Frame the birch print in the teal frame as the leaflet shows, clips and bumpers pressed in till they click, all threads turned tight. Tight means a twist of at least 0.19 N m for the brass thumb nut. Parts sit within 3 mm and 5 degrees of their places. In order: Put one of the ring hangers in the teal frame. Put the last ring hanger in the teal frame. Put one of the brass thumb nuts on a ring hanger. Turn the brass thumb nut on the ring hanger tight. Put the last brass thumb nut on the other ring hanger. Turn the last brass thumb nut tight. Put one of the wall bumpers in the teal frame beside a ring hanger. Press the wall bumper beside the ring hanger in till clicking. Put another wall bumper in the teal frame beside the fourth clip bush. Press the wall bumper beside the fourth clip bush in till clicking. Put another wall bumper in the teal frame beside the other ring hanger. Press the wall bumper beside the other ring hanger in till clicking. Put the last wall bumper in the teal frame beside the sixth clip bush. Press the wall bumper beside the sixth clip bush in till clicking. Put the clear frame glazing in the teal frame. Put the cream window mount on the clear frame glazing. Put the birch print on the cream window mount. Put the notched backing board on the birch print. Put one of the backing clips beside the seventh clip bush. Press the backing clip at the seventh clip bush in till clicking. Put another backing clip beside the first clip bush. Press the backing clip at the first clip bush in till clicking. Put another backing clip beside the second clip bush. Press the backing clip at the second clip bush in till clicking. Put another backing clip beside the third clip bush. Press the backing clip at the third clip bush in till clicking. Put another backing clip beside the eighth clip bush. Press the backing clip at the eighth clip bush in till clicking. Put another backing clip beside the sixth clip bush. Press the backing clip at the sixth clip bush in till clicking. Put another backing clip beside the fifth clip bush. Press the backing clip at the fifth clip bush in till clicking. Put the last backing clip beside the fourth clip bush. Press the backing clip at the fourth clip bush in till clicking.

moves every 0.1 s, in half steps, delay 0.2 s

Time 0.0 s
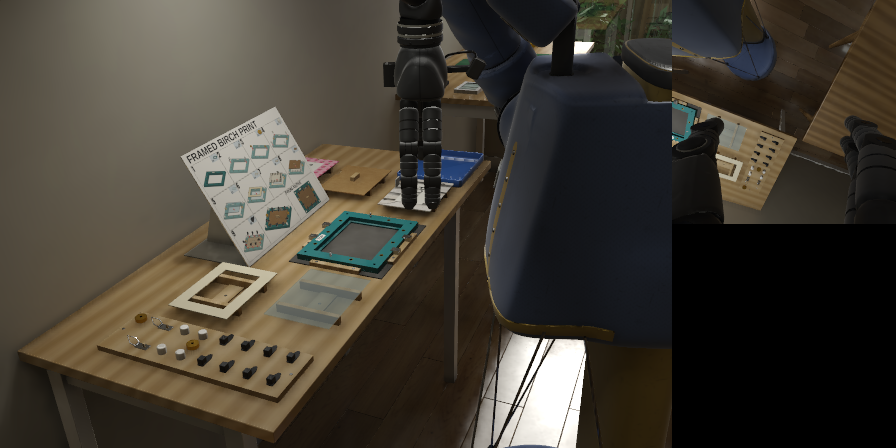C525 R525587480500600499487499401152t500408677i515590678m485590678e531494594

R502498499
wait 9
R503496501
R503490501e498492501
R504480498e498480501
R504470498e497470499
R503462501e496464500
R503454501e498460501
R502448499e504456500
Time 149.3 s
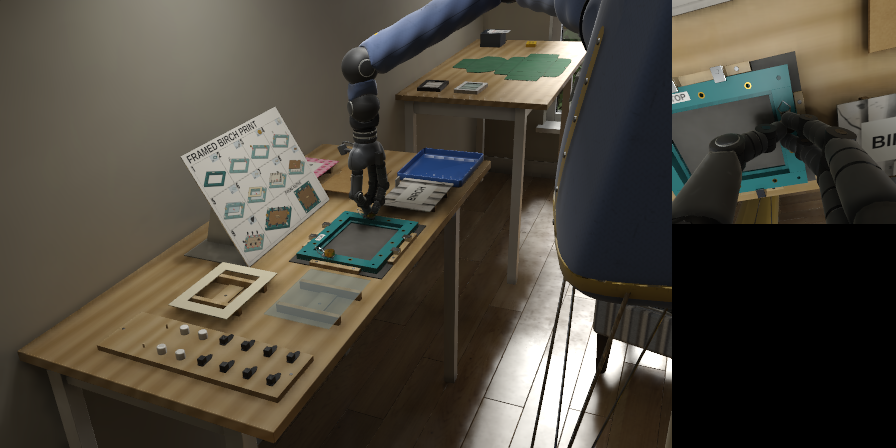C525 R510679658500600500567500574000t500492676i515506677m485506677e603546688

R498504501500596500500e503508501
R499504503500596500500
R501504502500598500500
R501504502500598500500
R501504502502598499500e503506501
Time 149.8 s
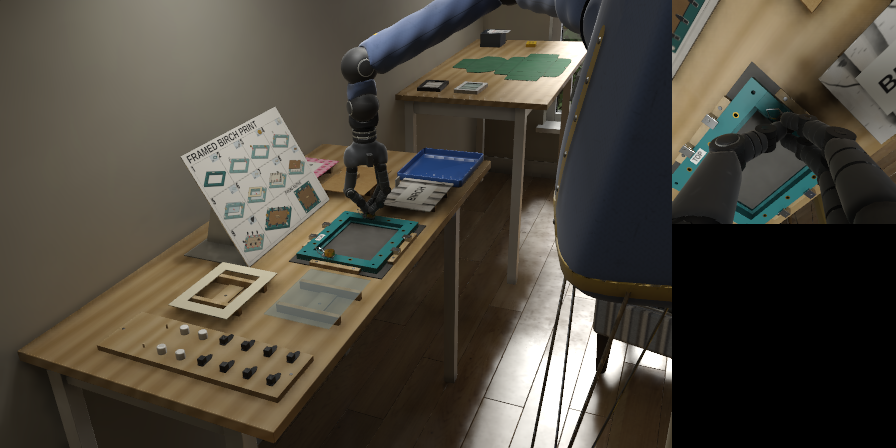C525 R510679659500600500599500512000t500492676i515505677m485506677e604548688

R503504501502596499500
R503504501502596499500
R504504500500598500500e506508501
R504504500500598500500
R504504500502596499500
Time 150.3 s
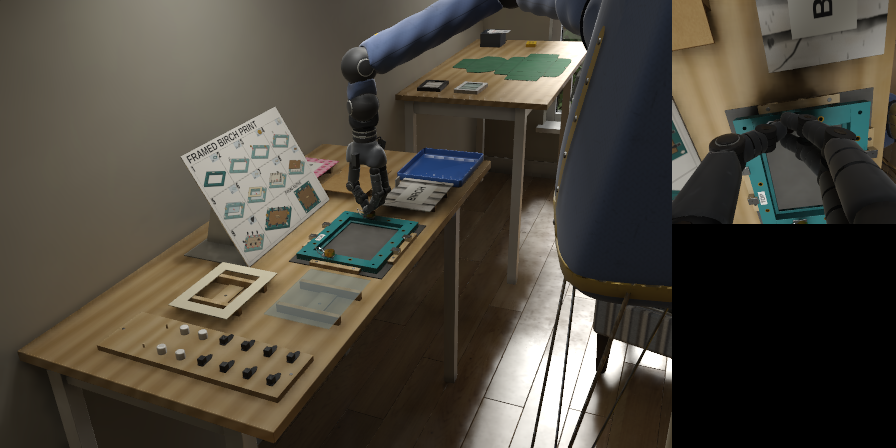C525 R510679660500600500571500430000t500492676i515505677m485506677e605550688

R506504498502596499500e503508501
R506504498500598500500
R506504498500598500500
R505504497502598499500e503506501
R507504496502598499500
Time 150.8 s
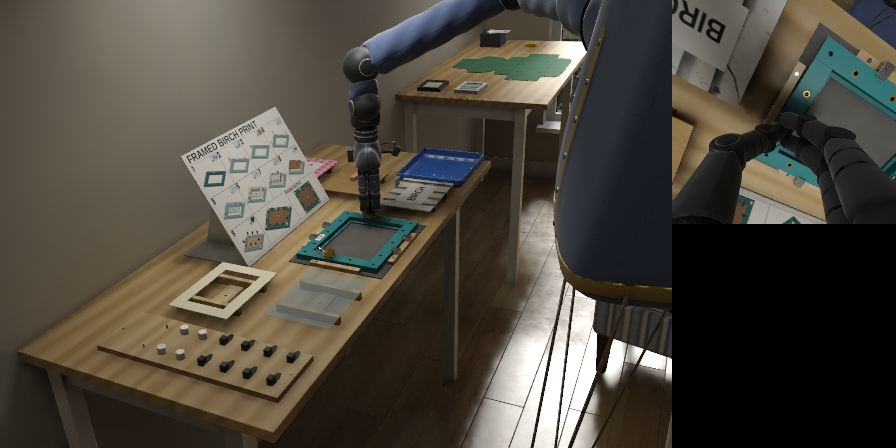C525 R511679661500600500490500401000t500492676i515504677m485505677e607551689

R506504494500596500500
R506504494500596500500
R506504494501598497500e500504500
R506504494501598497500e493502500
R505504492500596500500e497506499
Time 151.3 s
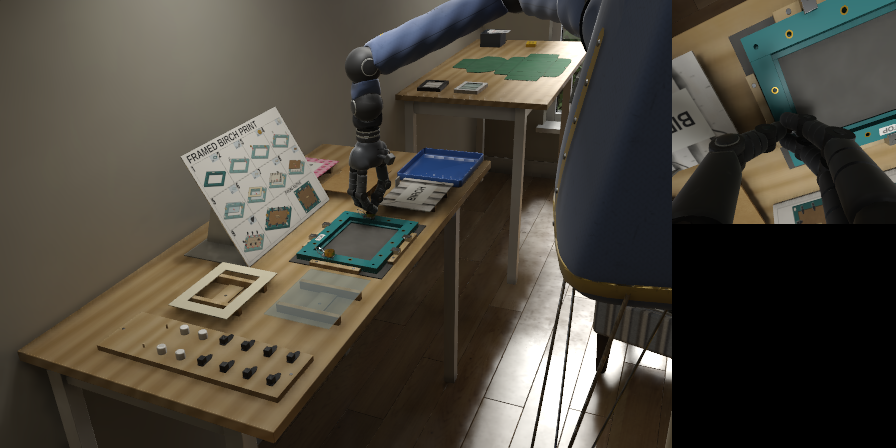C525 R512679660499600500416500446000t500492676i515504677m485505677e608553689

R505504492500596500500e504512500
R505504492499598498500e497508499
R502506492499598498500e497510499
R502504492500596500500
R502504492500590500500
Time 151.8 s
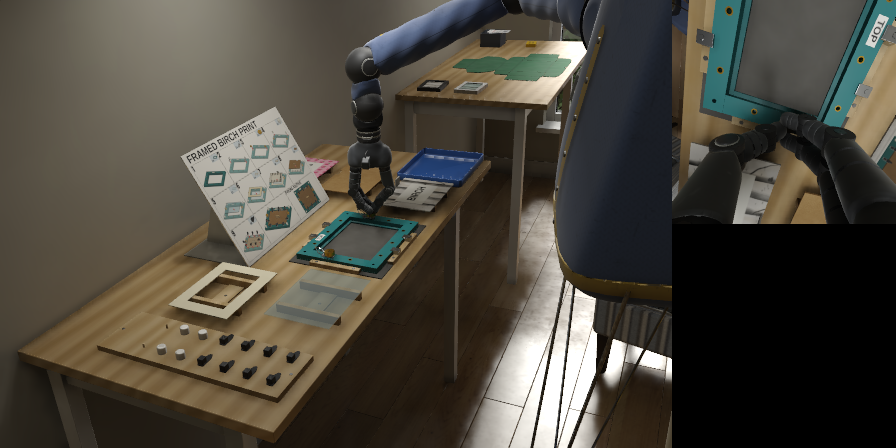C525 R512679659500600500405500532000t500492676i515504677m485505677e608553689

R500504493499558498500
R501506494499522498500
hold
hold
hold
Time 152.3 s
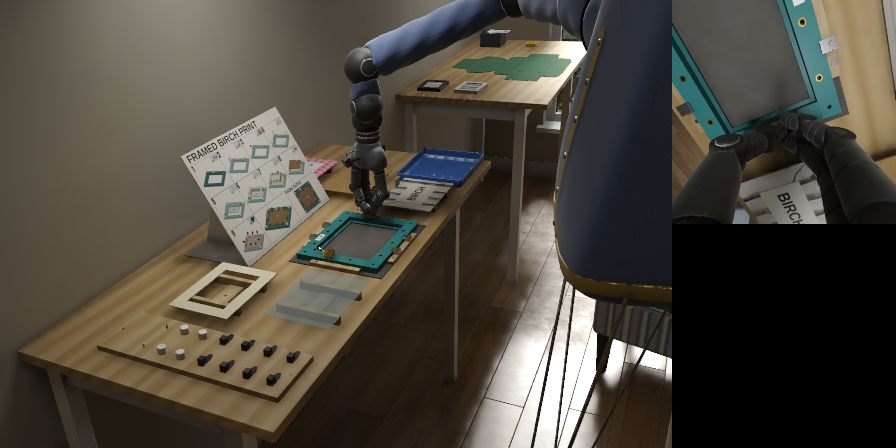C525 R512679659500600500440500580000t500492676i515505677m485505677e608555689

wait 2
R501498494e500498500
R502494496500494500500e500496500
R503494498500462500500e503496501
R504494500498426501500
R504494500498410501500
R504496502500406500500e503494501
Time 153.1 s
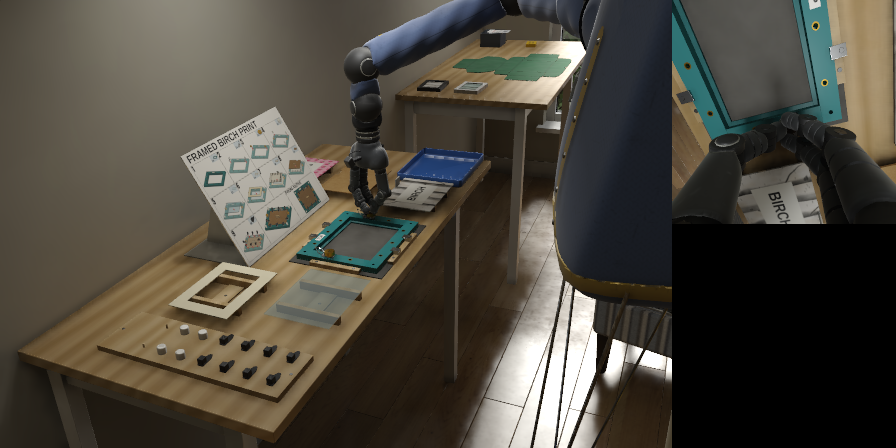C525 R512678659500600500425500567000t500492676i515505678m485506678e608554689

R501496502501406502500
R500498500500406500500
R501498502500406500500e496494500
R499496503500406500500
R499494503500406500500
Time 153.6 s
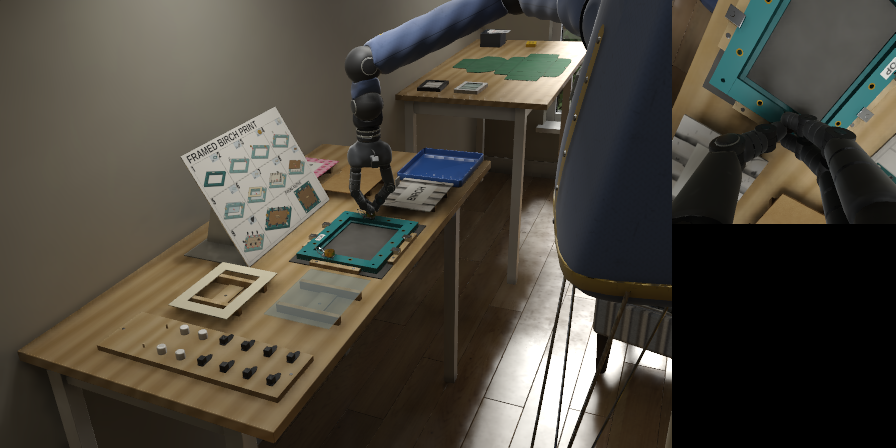C525 R513678659500600500401500484000t500492676i515505678m485506678e608554689

R500498500500406500500
R498498501498406501500e500496500
R497498499498406501500
R497496499501406502500
R496496498501406502500e493494500
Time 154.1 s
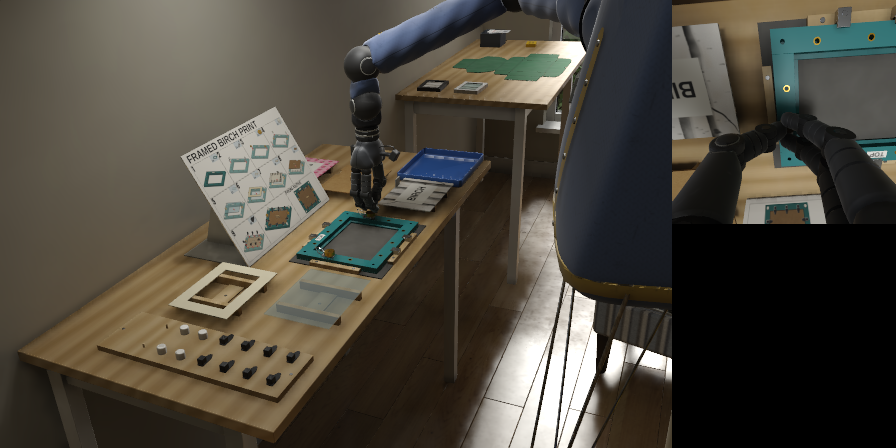C525 R512678661500600499450500413000t500492676i515505678m485506678e608552689

R498496497500406500500
R497496495500404500500
R497498495498404501500
R497496495498406501500e493494500
R500496496501406502500
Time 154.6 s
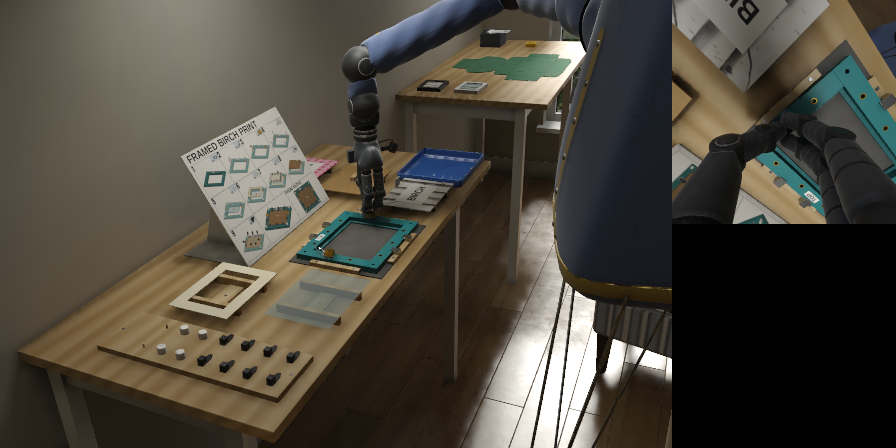C525 R511678661500600500537500407000t500492676i515505678m485506678e606551688

R498496494501406502500
R500498493500406500500e491492501
R500498493500406500500
R500496493498406501500
R503496493498406501500
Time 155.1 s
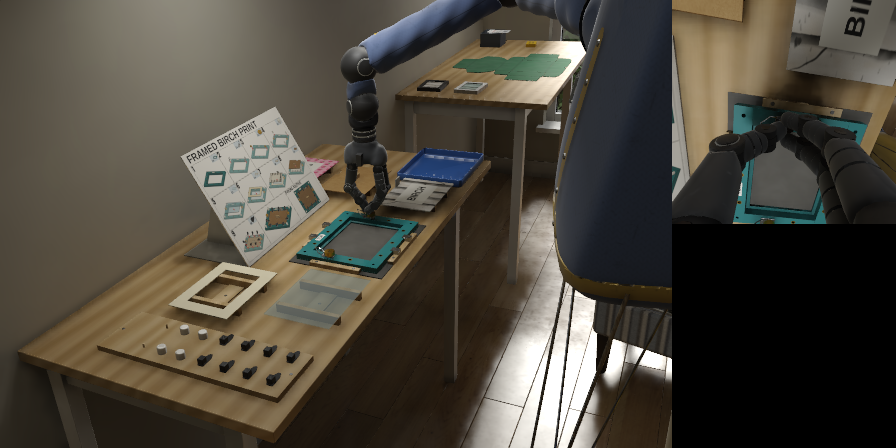C525 R510678660500600500596500471000t500492676i515505678m485506678e604549688

R504496495501406502500e500494500
R503498493501406502500
R503496493500406500500
R504500495500428500500
R502506496498466501500
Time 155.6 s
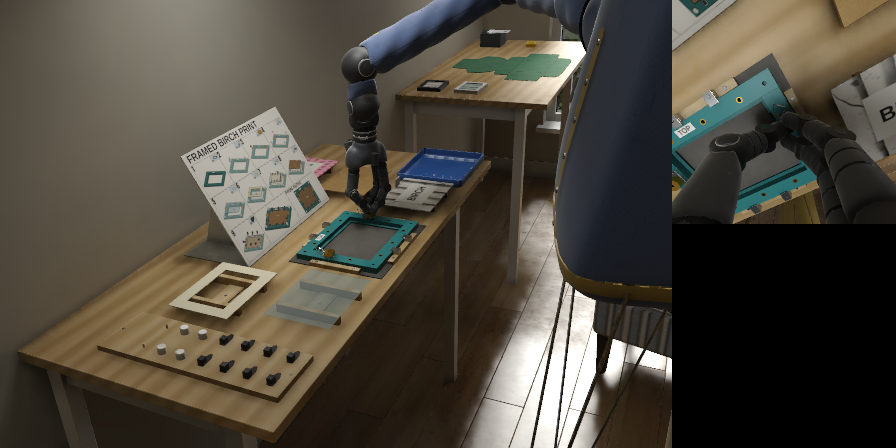C525 R510678659500600500583500556000t500492676i515505678m485506678e604547688

R502506499500512500500e497502499
R500504500500558500500
R498504501500588500500
R498504501500596500500
R498504501500598500500e498506501
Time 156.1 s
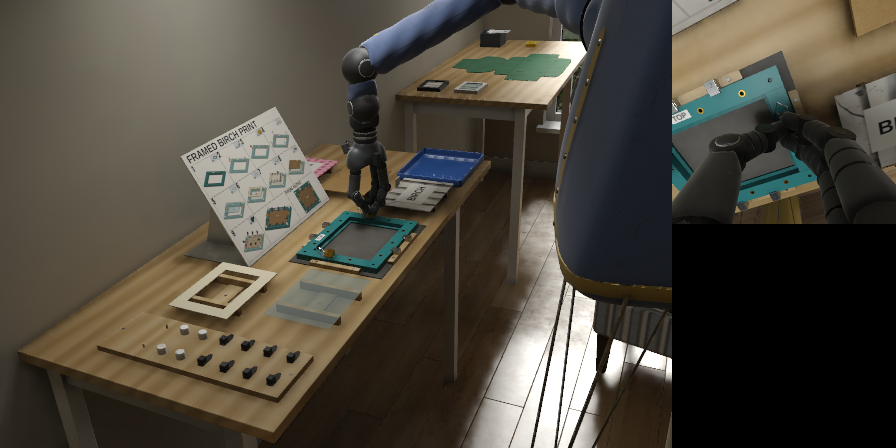C525 R510679659500600500585500553000t500492676i515505677m485506677e603548688

R501504502502598499500
R501504502502596499500
R501504502500596500500e504508502
R503504501500598500500
R503504501502598499500
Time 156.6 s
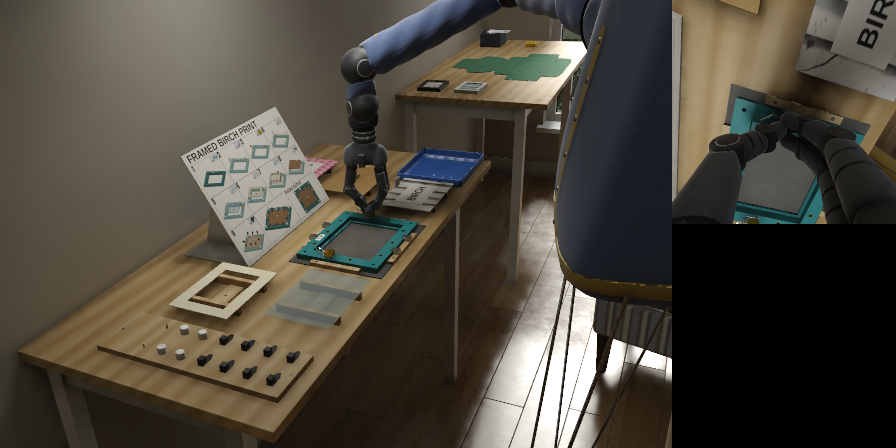C525 R510679660500600500595500468000t500492676i515504677m485506677e604549688

R504504500502596499500
R504504500500596500500e506506501
R504504500500598500500
R506504498502598499500
R506504498502598499500
